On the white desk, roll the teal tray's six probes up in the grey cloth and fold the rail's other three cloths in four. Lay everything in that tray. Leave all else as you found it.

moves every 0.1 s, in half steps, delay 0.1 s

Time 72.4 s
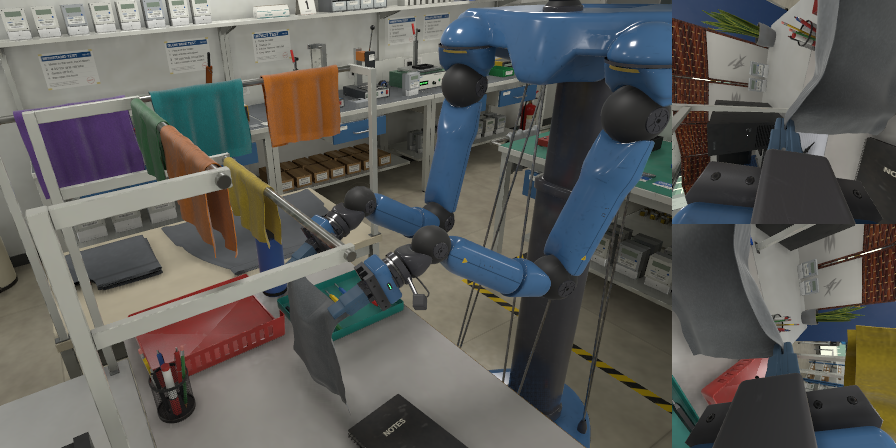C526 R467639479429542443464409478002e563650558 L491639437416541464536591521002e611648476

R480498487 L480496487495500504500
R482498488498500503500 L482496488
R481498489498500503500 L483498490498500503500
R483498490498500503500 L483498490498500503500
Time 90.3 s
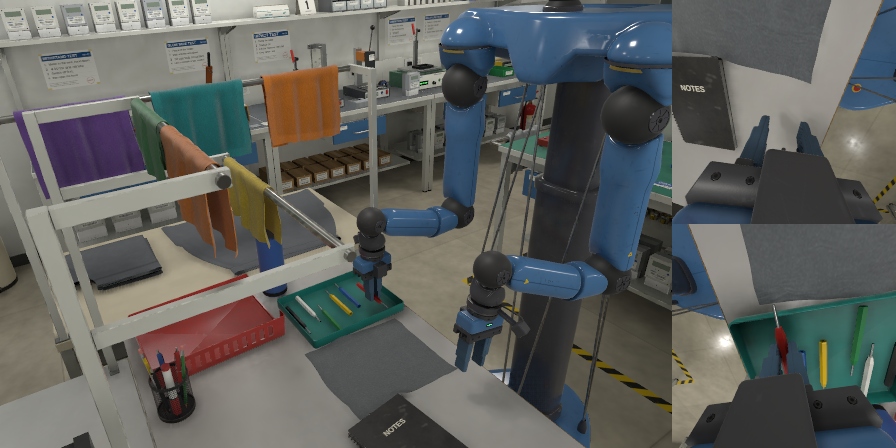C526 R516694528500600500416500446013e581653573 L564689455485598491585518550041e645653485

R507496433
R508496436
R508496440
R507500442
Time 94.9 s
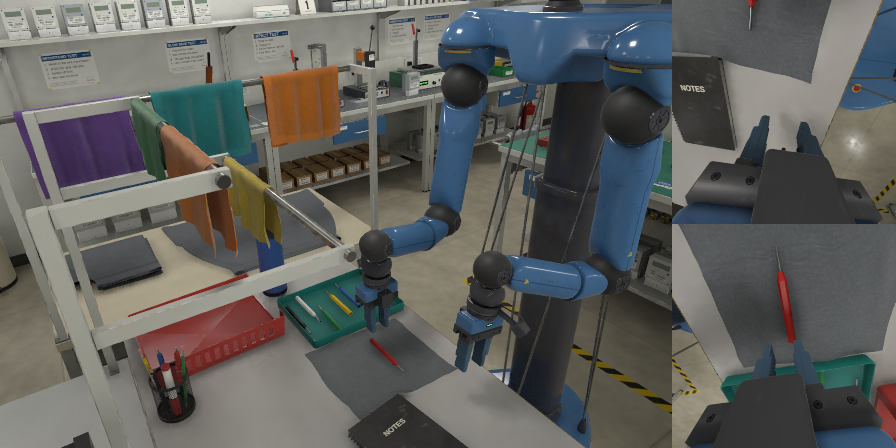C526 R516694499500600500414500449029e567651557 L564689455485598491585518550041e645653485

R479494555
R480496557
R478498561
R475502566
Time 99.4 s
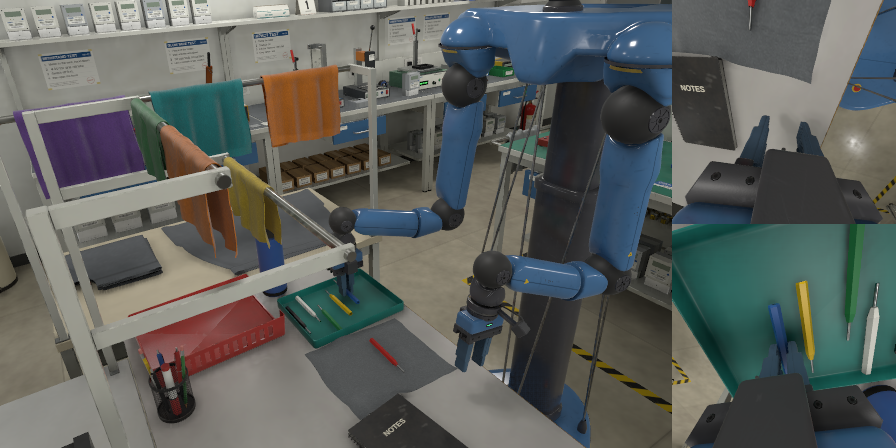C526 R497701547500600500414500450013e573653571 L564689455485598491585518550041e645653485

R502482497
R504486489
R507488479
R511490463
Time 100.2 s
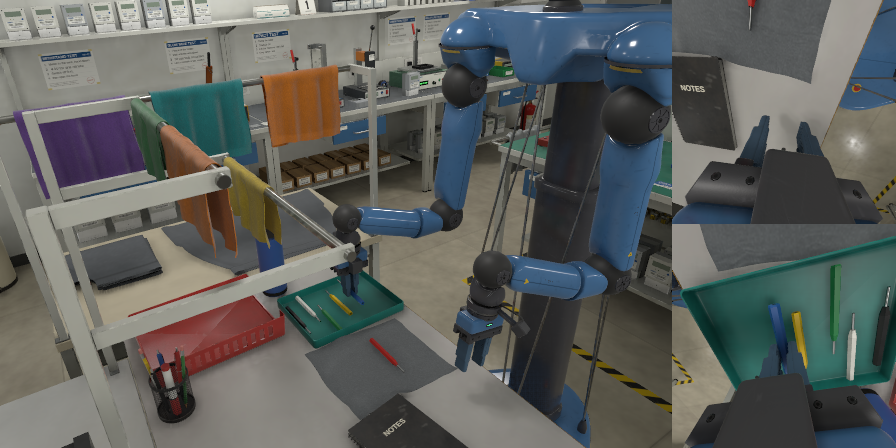C526 R501695535500600501414500450013e572652569 L564689455485598491585518550041e645653485

R524494424
R522496428498498499500
R523498430
R522500432
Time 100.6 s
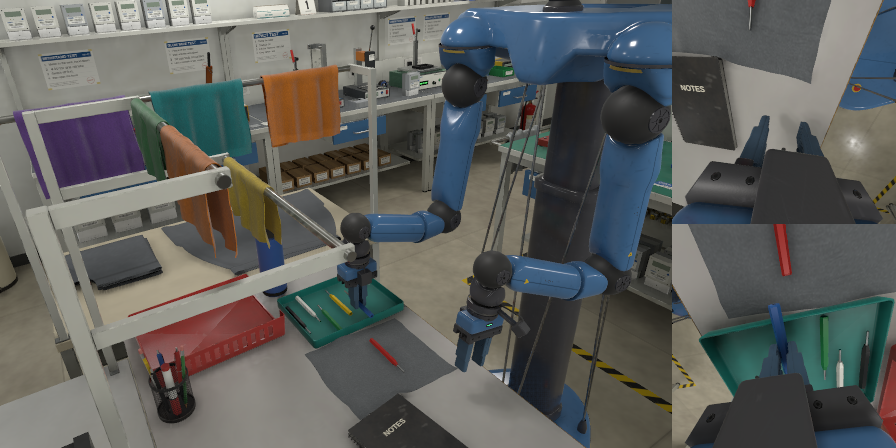C526 R506694519500600501414500449013e569652565 L564689455485598491585518550041e645653485

R521502434
R520502431
R521504429
R521508429
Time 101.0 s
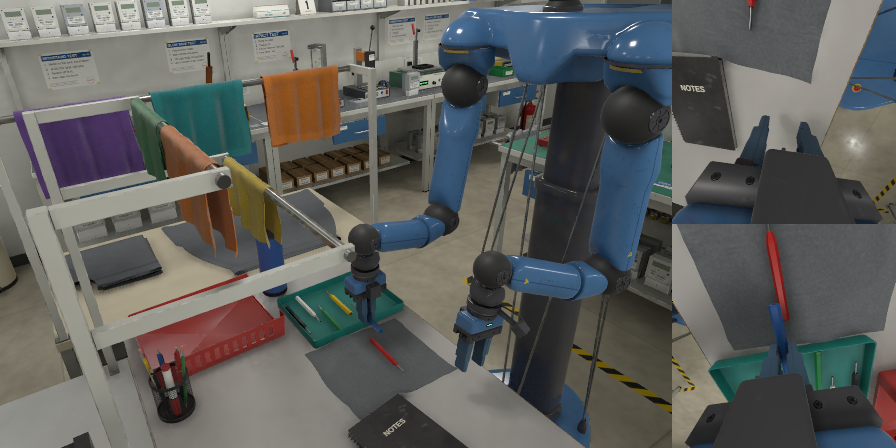C526 R511694504500600500414500449013e566651559 L564689455485598491585518550041e645653485

R521510434
R518508439
R517508445
R513510459
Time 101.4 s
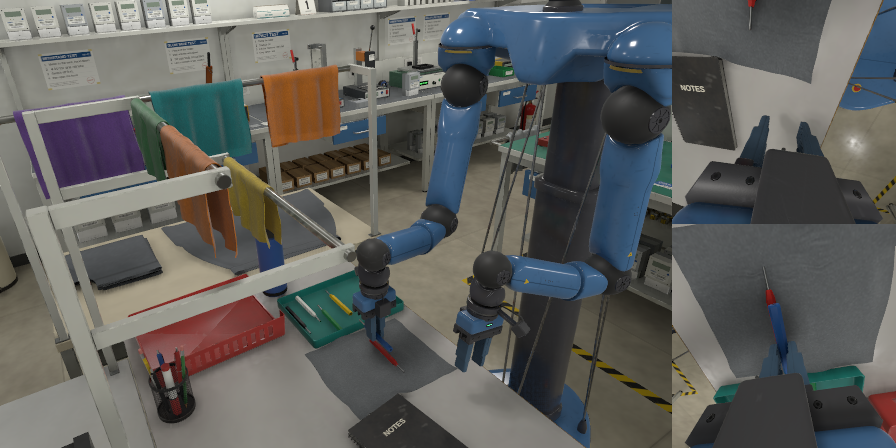C526 R515696489500600500414500449013e564649551 L564689455485598491585518550041e645653485

R509510471
R508510482
R506510490
R504512493
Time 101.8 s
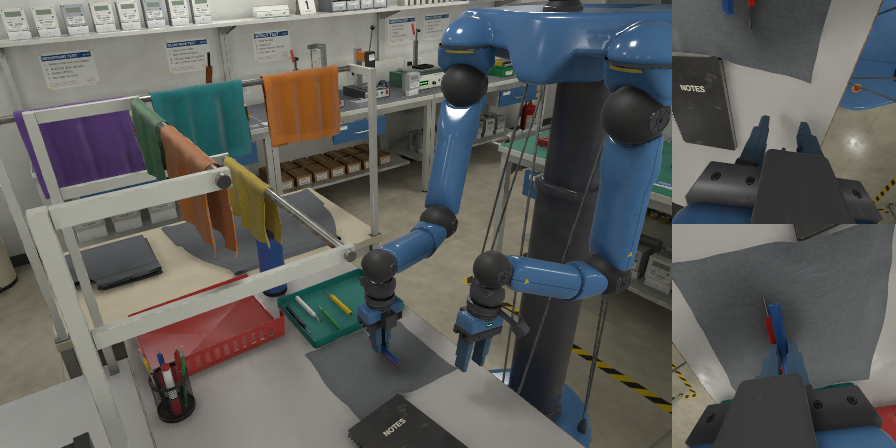C526 R518698482500600500414500449013e563647547 L564689455485598491585518550041e645653485

R505514496
R504514497
R501512498
R500508500
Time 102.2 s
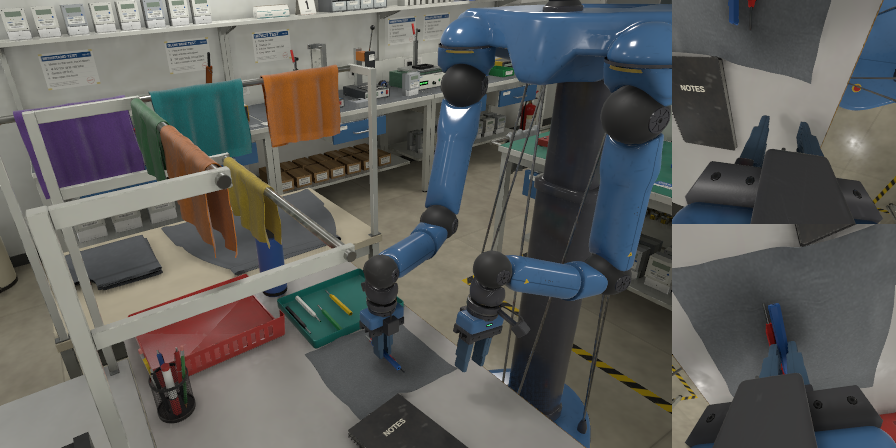C526 R519701480500600500414500449013e563647547 L564689455485598491585518550041e645653485

R500502500
hold
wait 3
R500500500500500500510
R500500500500500500507
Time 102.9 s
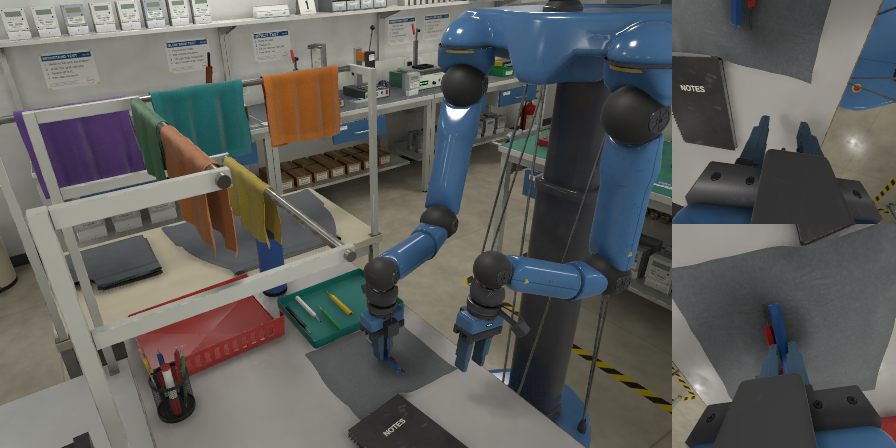C526 R519702480500600500414500449013e563647547 L564689455485598491585518550041e645653485

hold
hold
hold
hold
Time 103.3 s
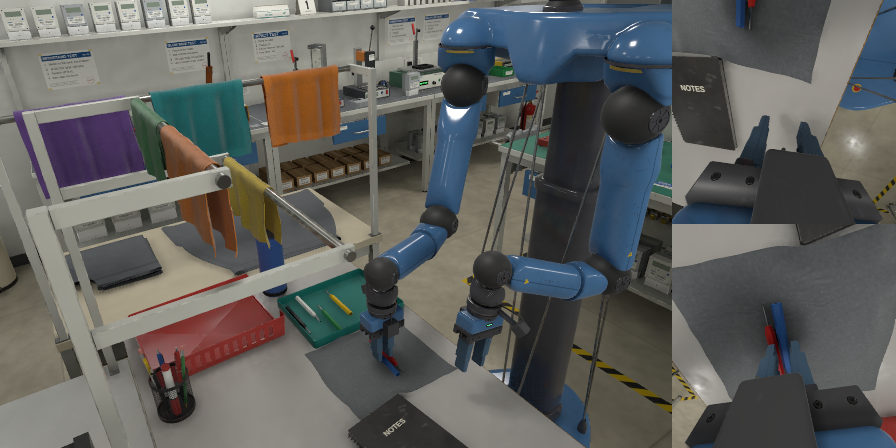C526 R519703480500600500414500449020e563647547 L564689455485598491585518550041e645653485

R500496500
R500488500
R500478500
R502470501
R500472500
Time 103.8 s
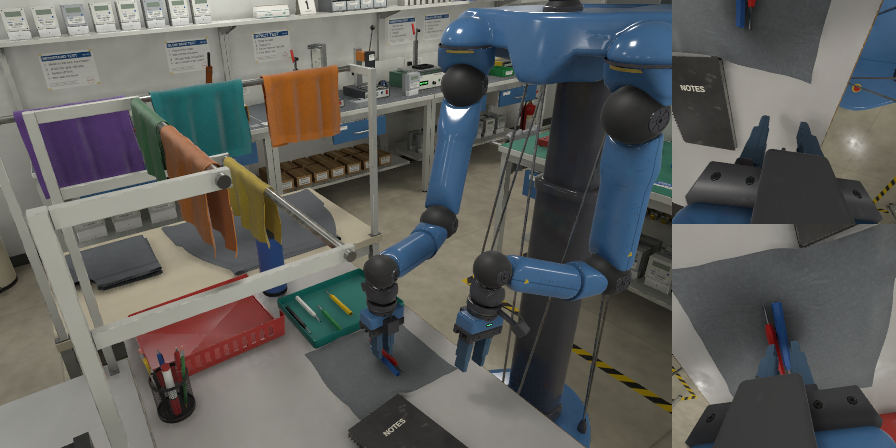C526 R519700480500600500414500449020e563647547 L564689455485598491585518550041e645653485

R500486500
hold
hold
R493494517500500500503
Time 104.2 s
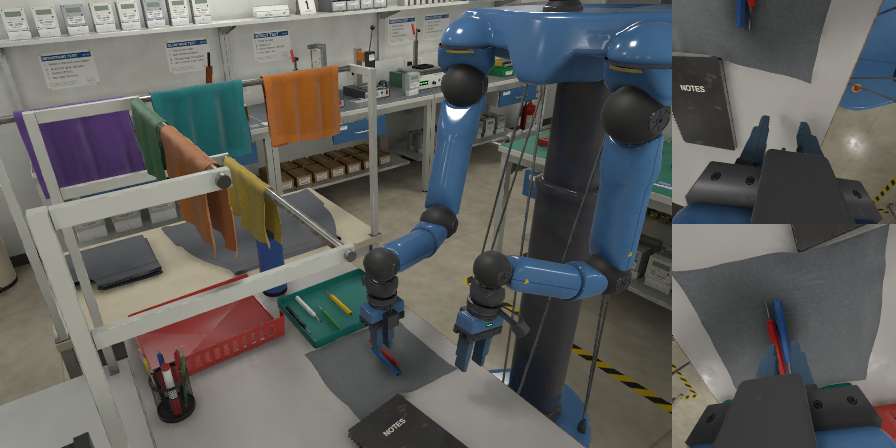C526 R519696480500600500414500449020e562647546 L564689455485598491585518550041e645653485

R485488535500498500504
R483488543
R481490542500500500506
R480492544
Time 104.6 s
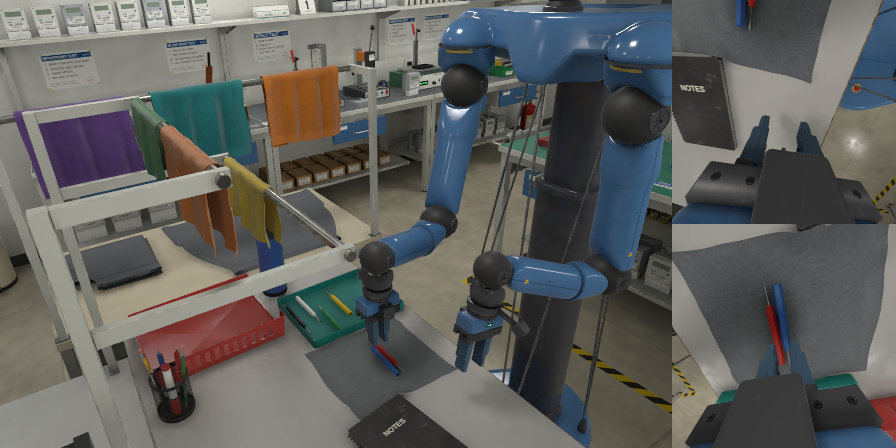C526 R516695486500600500415500448020e563648550 L564689455485598491585518550041e645653485

R480492544
R479494546
R478496547502500501504
R477496549
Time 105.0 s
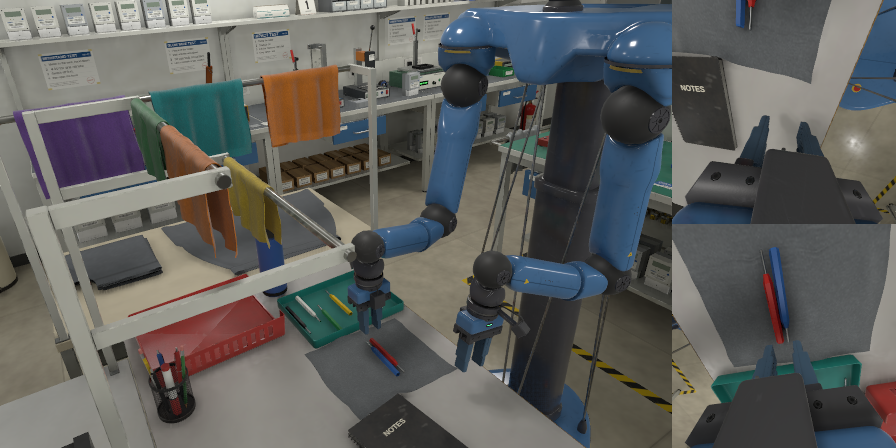C526 R512693496500600500414500448026e564650555 L564689455485598491585518550041e645653485

R476498551
R474500554
R472502560
R469504568
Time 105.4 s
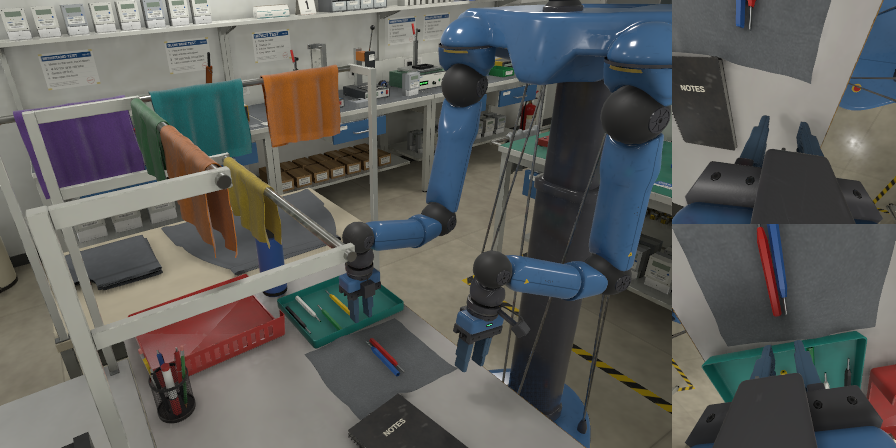C526 R506693507500600500414500448030e565650559 L564689455485598491585518550041e645653485

R466506573
R464508574
R464510574
R468510567
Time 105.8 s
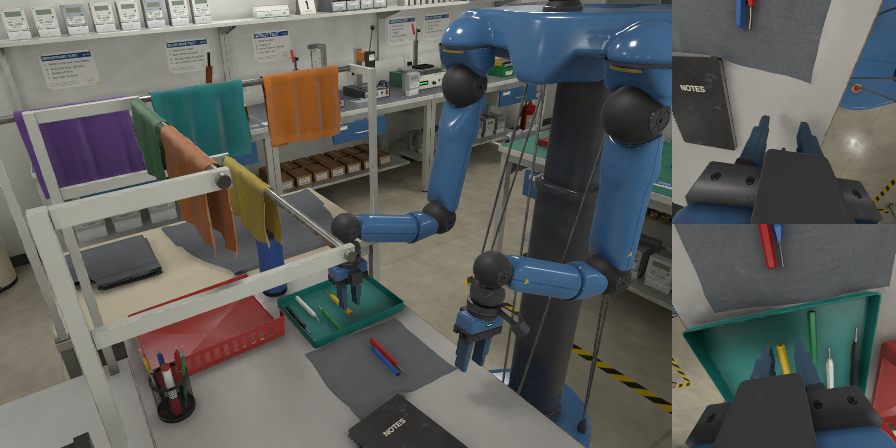C526 R499694523500600500414500448030e565651564 L564689455485598491585518550041e645653485

R471510557
R478510543
R484510528
R491512516
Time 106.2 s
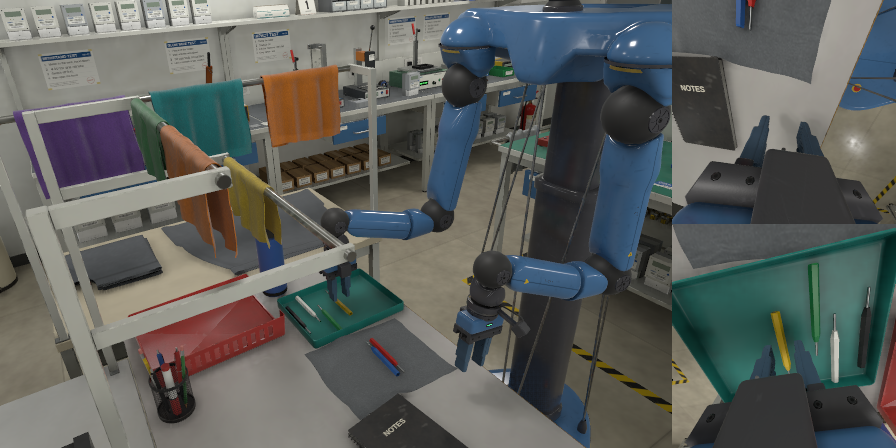C526 R493696535500600500414500448030e565651566 L564689455485598491585518550041e645653485

R496512507
R498514503
R498516503
R498516503
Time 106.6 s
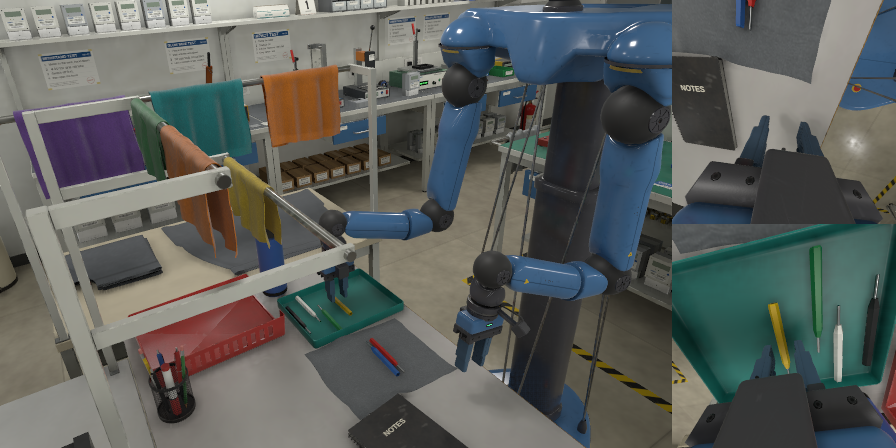C526 R491699538500600500414500448030e565651567 L564689455485598491585518550041e645653485

R499516502
R500518500
R500518500
R502510501
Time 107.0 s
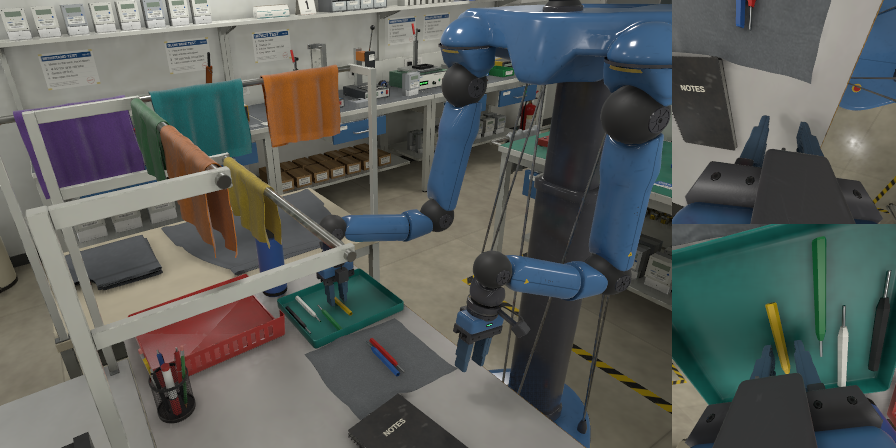C526 R491703538500600500414500448030e565651567 L564689455485598491585518550041e645653485

hold
R500500500
hold
R500500500500498500496
hold
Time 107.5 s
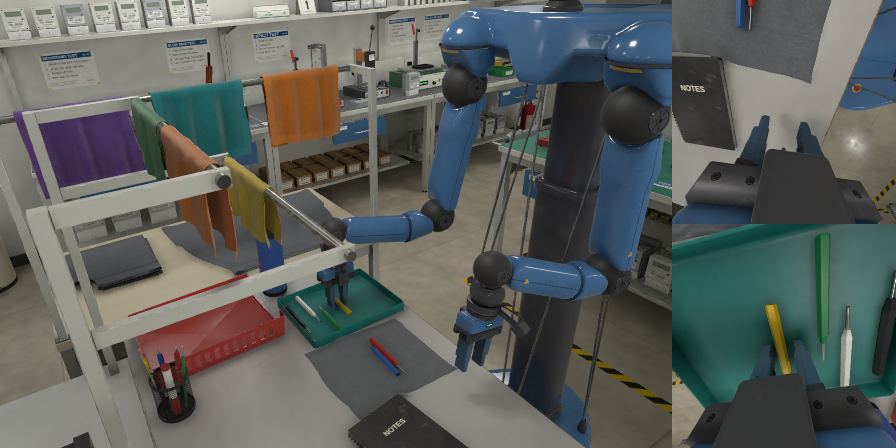C526 R491705538500600500414500448030e565651567 L564689455485598491585518550041e645653485

hold
hold
R500500500500500500496
hold
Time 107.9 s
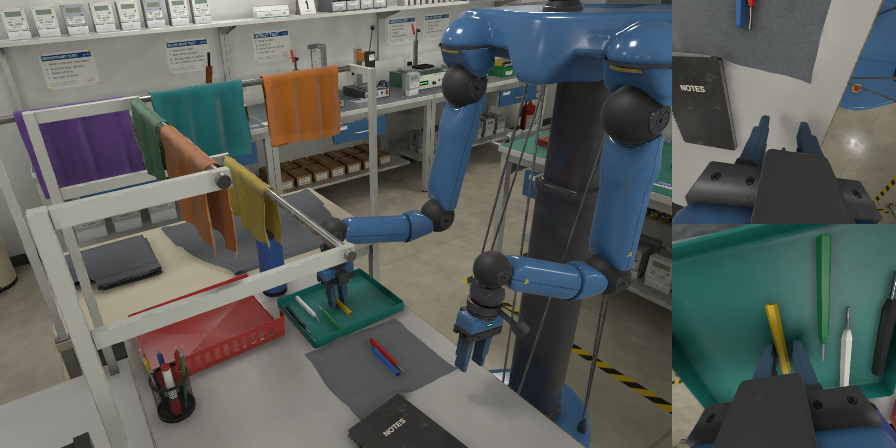C526 R491705538500600500415500448026e565651567 L564689455485598491585518550041e645653485

R500498500500500500496
hold
R500500500500500500496
R500500500
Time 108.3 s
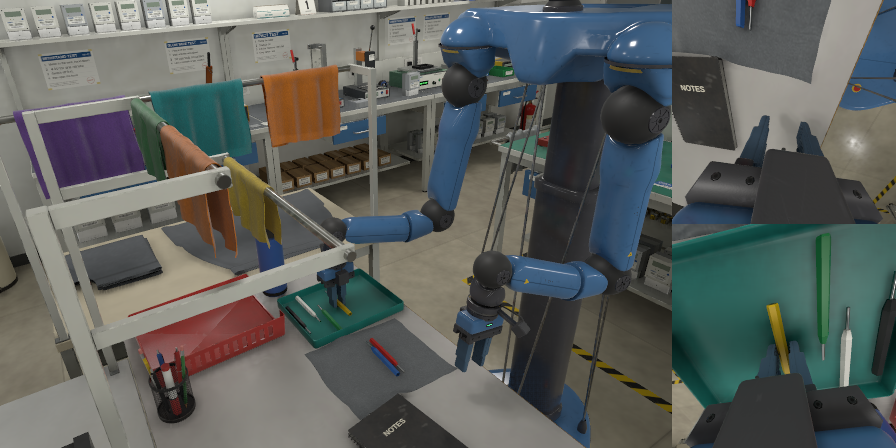C526 R491705538500600501415500448018e565651567 L564689455485598491585518550041e645653485

R500500500500500500496
hold
R500500500500500500496
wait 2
R500486500
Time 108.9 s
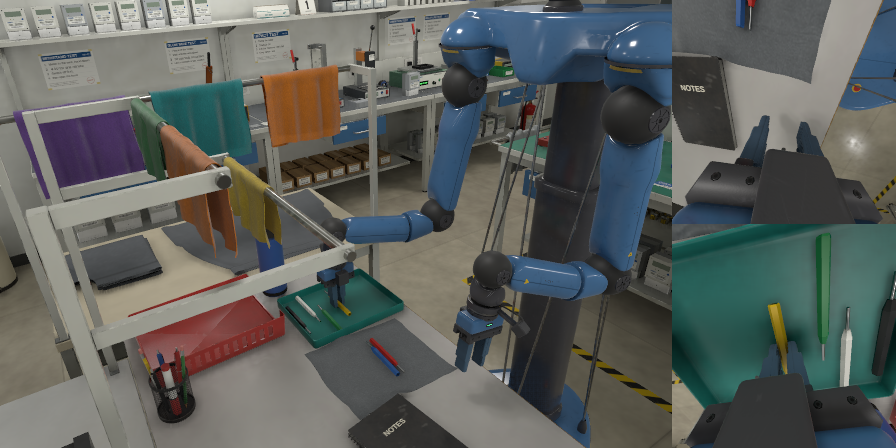C526 R491705538500600501415500448013e565651567 L564689455485598491585518550041e645653485

R500474500
R501472498497502501500
R501474498
R503478499
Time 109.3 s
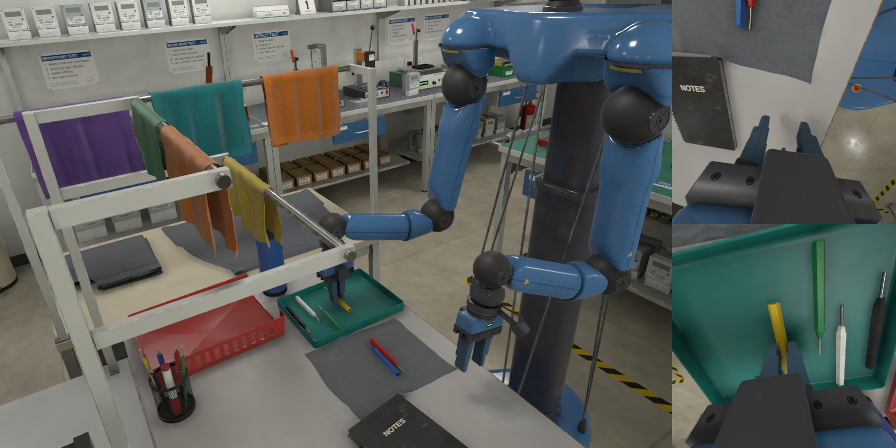C526 R491701538500600500415500448013e565651567 L564689455485598491585518550041e645653485

R504480497
R505486491
R510488483
R519490469
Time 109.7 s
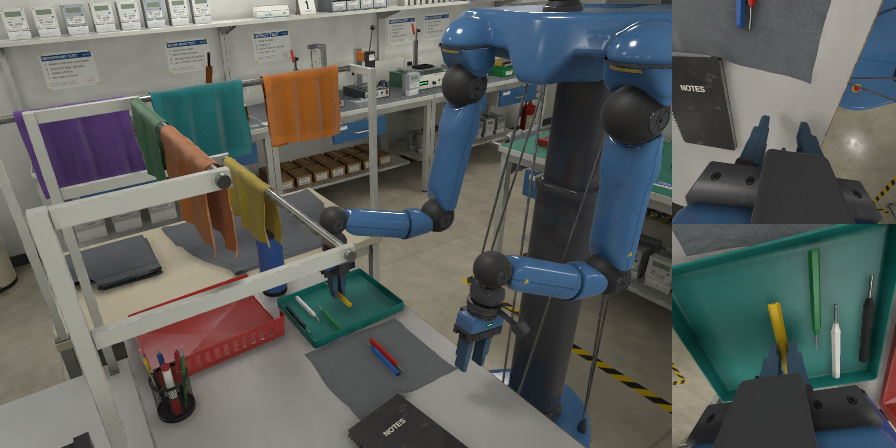C526 R492696537500600499414499448013e565651567 L564689455485598491585518550041e645653485

R528490458
R533492449
R536494442
R538494439
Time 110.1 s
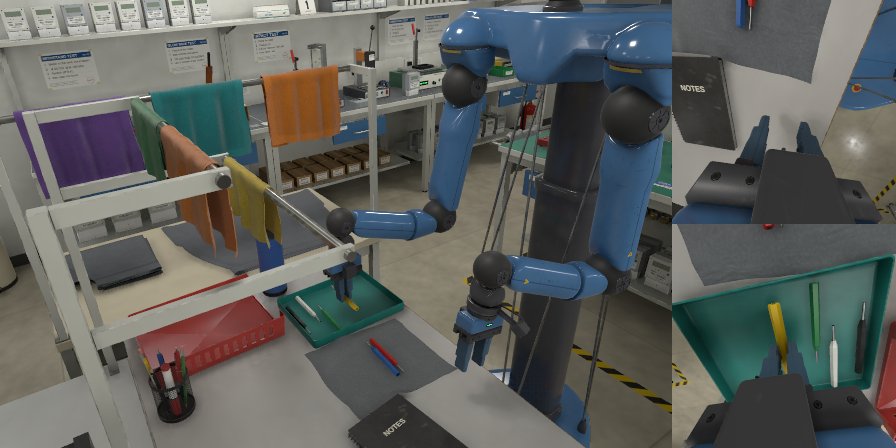C526 R497694529499600500414499448013e567652566 L564689455485598491585518550041e645653485

R538494439
R537496441
R535498444
R535500446
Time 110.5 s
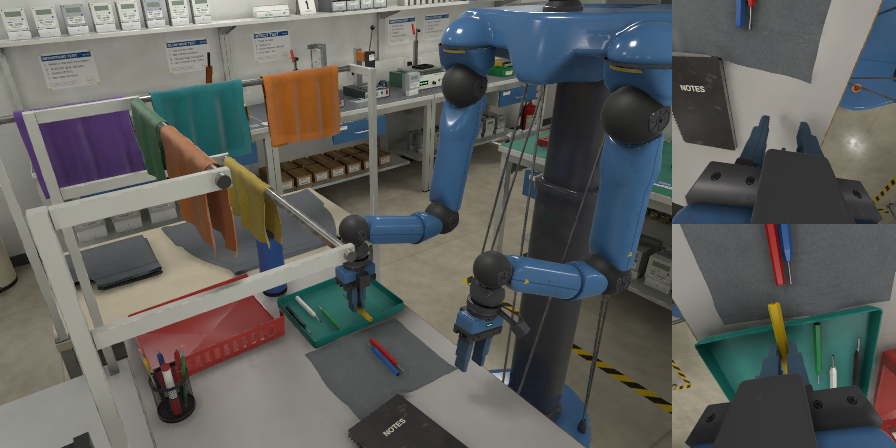C526 R505693515499600500414499448013e568651563 L564689455485598491585518550041e645653485

R535500446
R535502444
R535506444
R535508444
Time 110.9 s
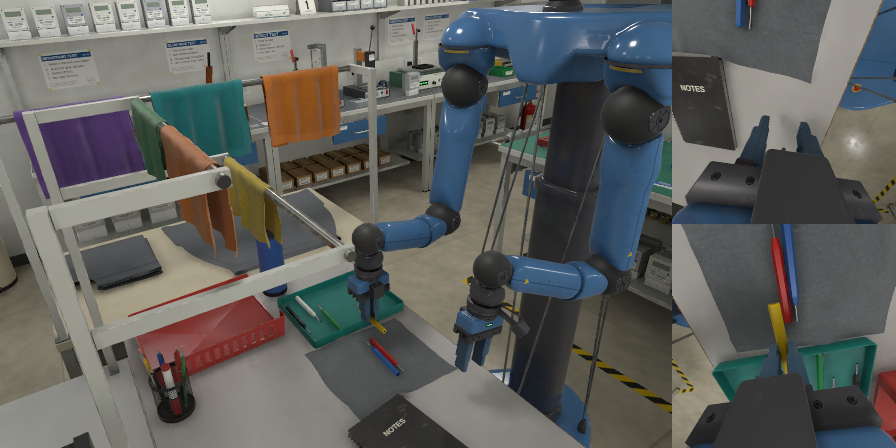C526 R513694503500600500414499448013e568651560 L564689455485598491585518550041e645653485

R535508446
R530510450
R529512456
R523510467
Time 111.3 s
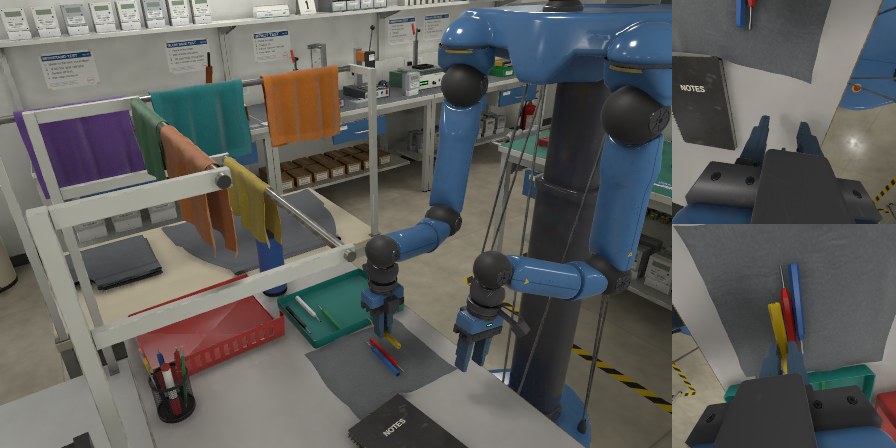C526 R521696491500600500414499448013e567650555 L564689455485598491585518550041e645653485

R515508476500502500500
R509510484
R506512490
R504512493
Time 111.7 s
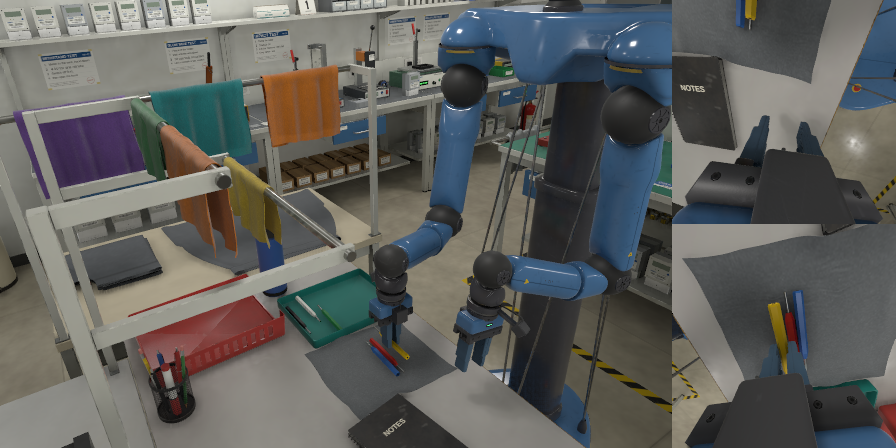C526 R524698485500600500414500449013e567650553 L564689455485598491585518550041e645653485

R503512495
R502514497
R502514497
hold
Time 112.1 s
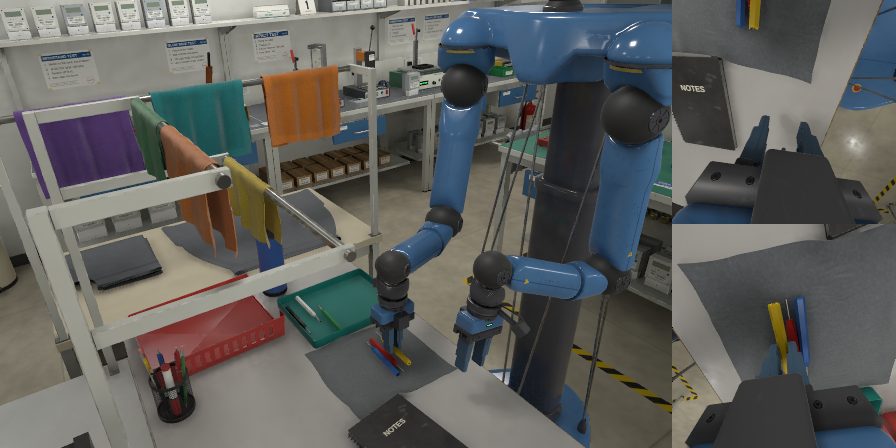C526 R525701484500600500414500449013e567650552 L564689455485598491585518550041e645653485

hold
hold
R501500503500500500507
hold
R500500500500500500510
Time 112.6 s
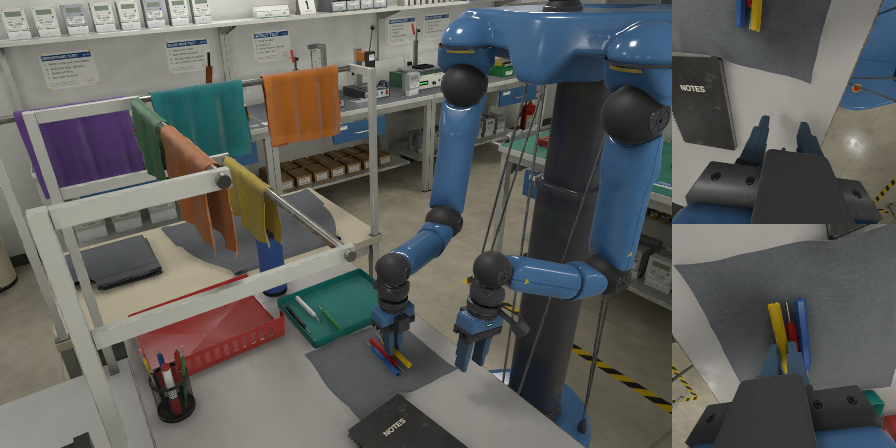C526 R525702484500600500414500449013e567650552 L564689455485598491585518550041e645653485

R500500500500500500507
hold
hold
R500498500
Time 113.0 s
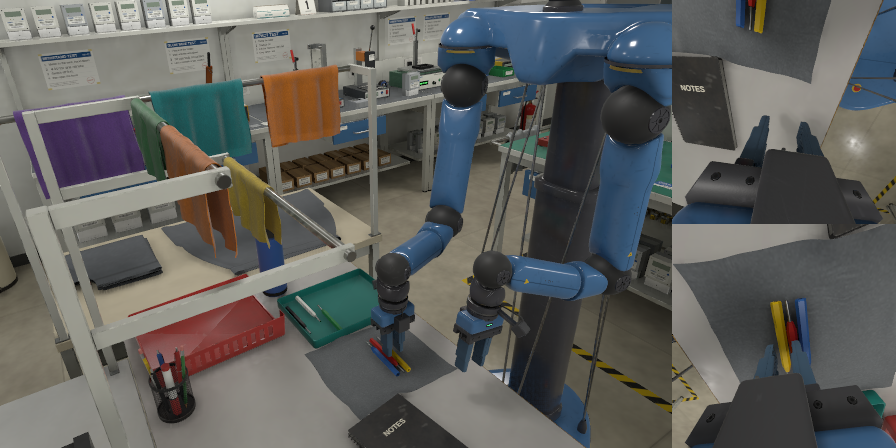C526 R525702484500600500414500449023e567650552 L564689455485598491585518550041e645653485

hold
R500496500
R500490500
R500480500
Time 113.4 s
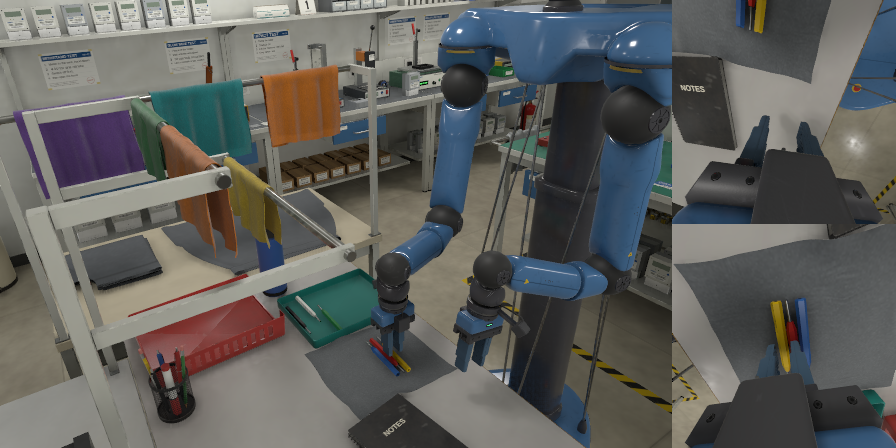C526 R525702484500600500414500449020e567650552 L564689455485598491585518550041e645653485

R500468500
R500470500
hold
hold
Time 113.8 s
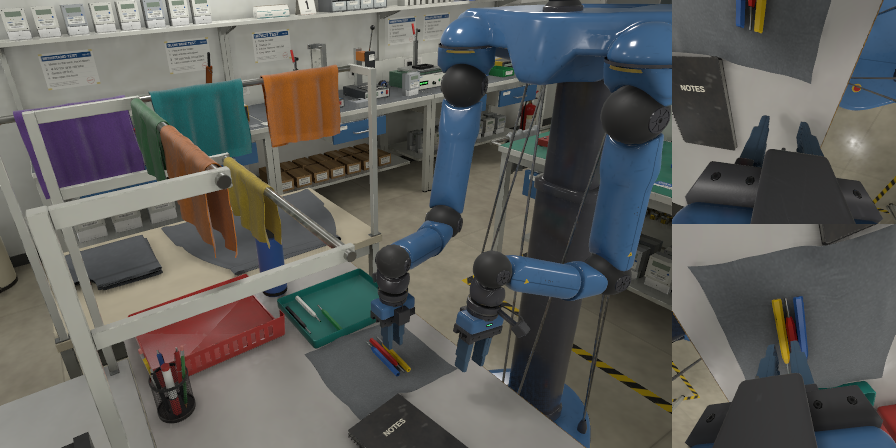C526 R525697484500600500414499449020e567649552 L564689455485598491585518550041e645653485

hold
R489494508
R475488516500500500503
R470488522
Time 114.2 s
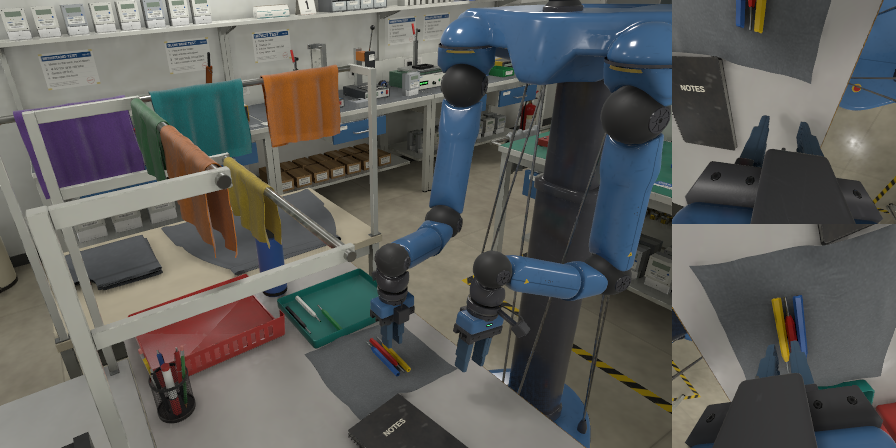C526 R524696485500600500414500449020e567649552 L564689455485598491585518550041e645653485

R470490522500500500505
R470492525
R469492524
R468494525
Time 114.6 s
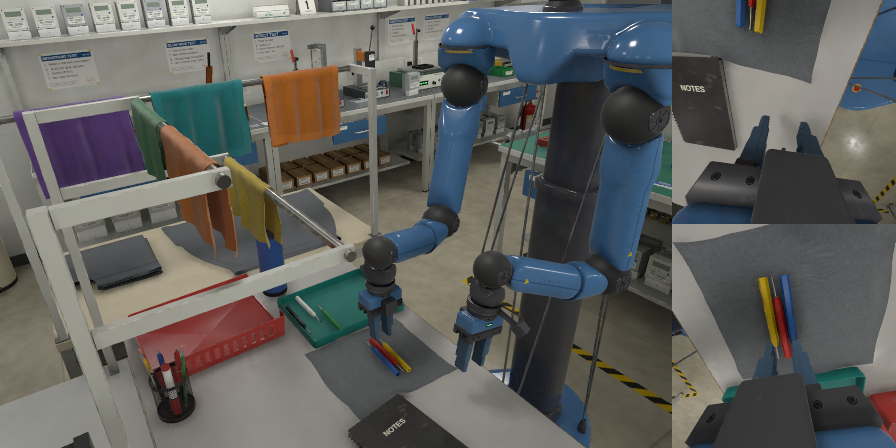C526 R517694490500600499414500449025e565649553 L564689455485598491585518550041e645653485

R467496527501500498503
R468498528
R467498530
R463500534
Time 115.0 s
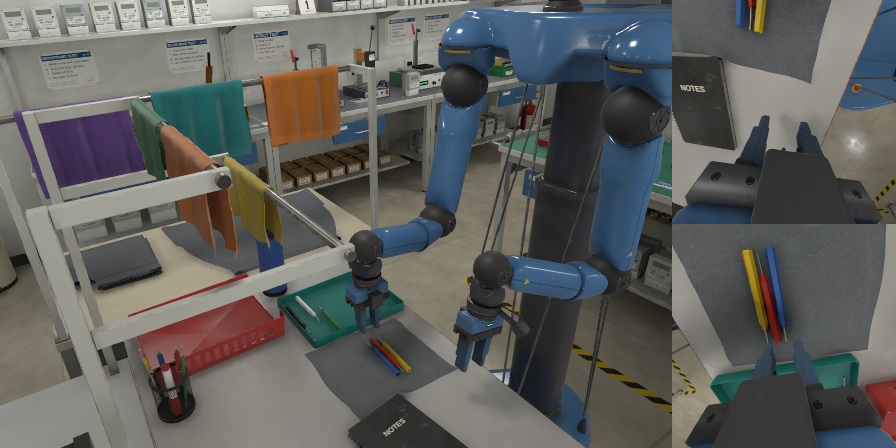C526 R510693495501600500414501449028e563649554 L564689455485598491585518550041e645653485

R458502539
R453504543
R451506546
R451508548502502501500
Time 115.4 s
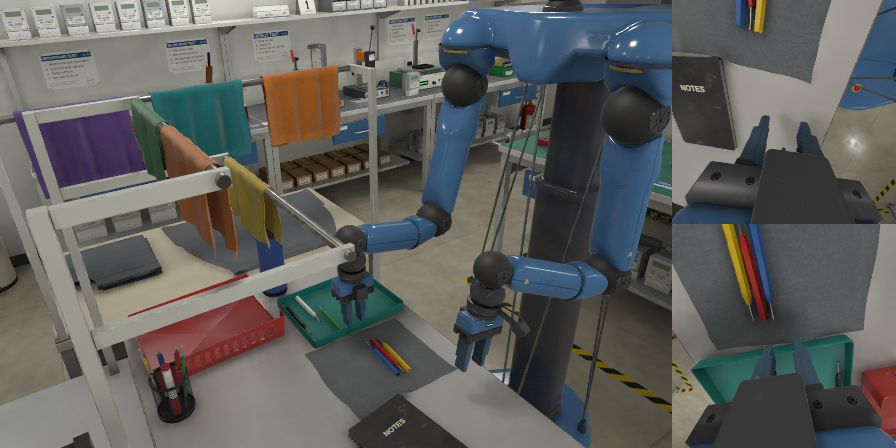C526 R501693504501600500414501449028e560649555 L564689455485598491585518550041e645653485

R451510548
R455510544
R461510538499500502500
R472510530
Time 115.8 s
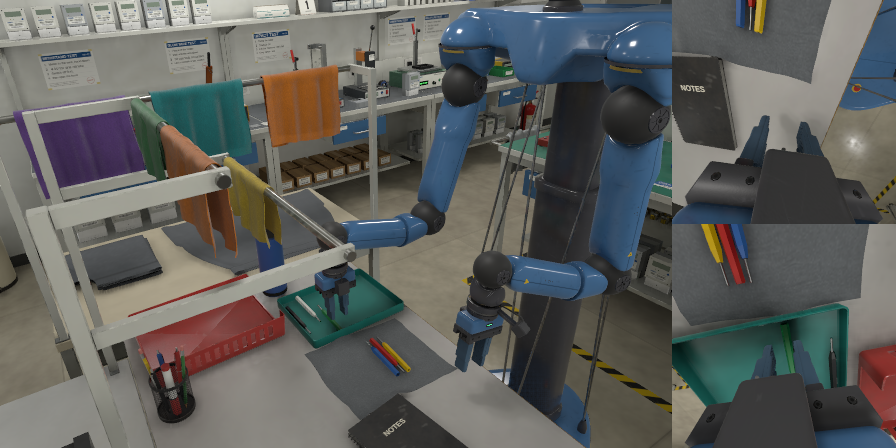C526 R490695514501600500413501450028e556648557 L564689455485598491585518550041e645653485

R482510520
R489512512
R494514506
R498514503
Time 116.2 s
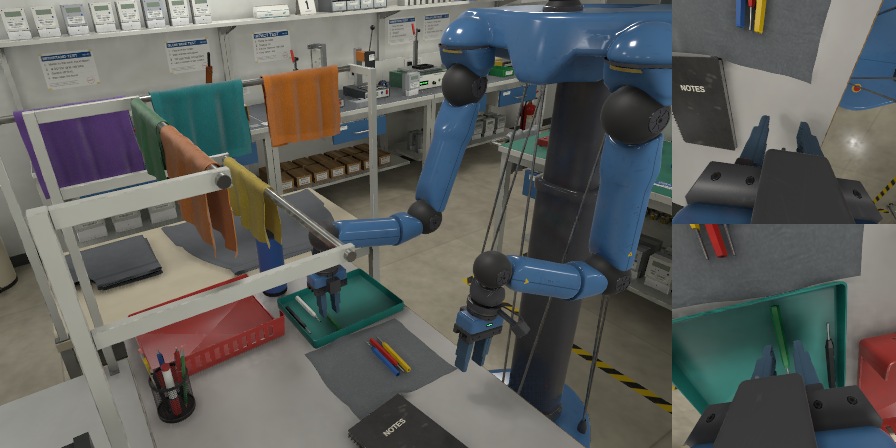C526 R486698519500600500413500450028e555648558 L564689455485598491585518550041e645653485

R501514503
R501516503
R499518502
R499518502
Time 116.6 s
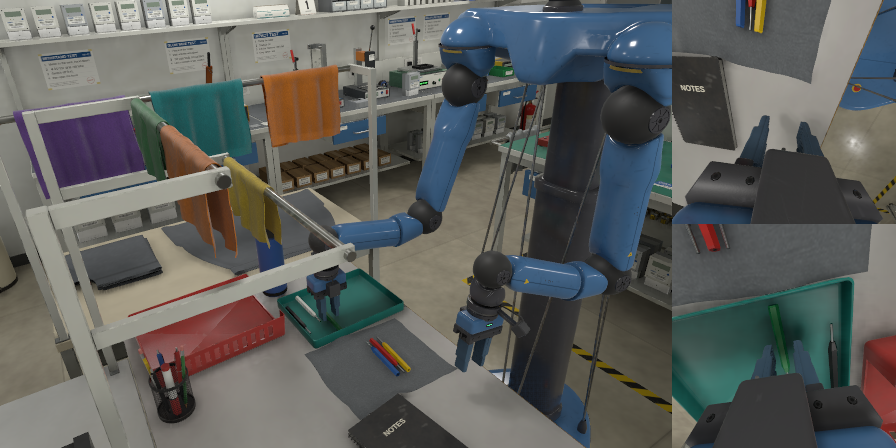C526 R485701519500600500413500450028e555648559 L564689455485598491585518550041e645653485

R499518502
hold
hold
hold
